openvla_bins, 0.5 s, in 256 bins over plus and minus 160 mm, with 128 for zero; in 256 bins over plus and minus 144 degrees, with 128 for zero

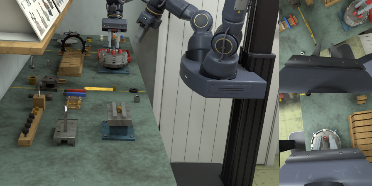R -115 -211 1779, -3 98 -19, -100 -5 -7, 24. L -4 -207 1550, -44 77 46, 42 -28 87, 30. Base. Camera 507, 7 -94 -33

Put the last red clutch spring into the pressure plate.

87 93 169 127 150 136 56 128 128 128 128 128 128 69 128 128 128
